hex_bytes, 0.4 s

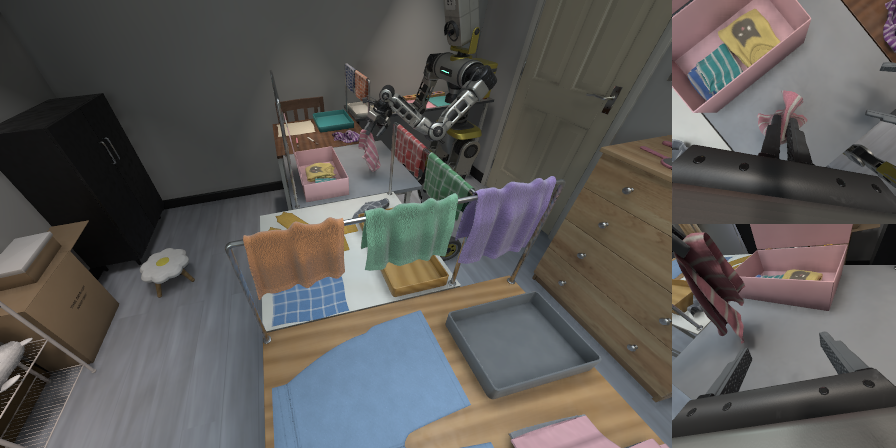R 168 653 1618, -61 51 -60, -70 0 71, 95. L 135 558 1401, -36 91 20, 62 8 78, 10. Base. Camera 1583, -4 64 77, 100 6 0

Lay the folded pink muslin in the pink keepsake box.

82679D85993C8CC73222D81180A810749824A83EE9800800800
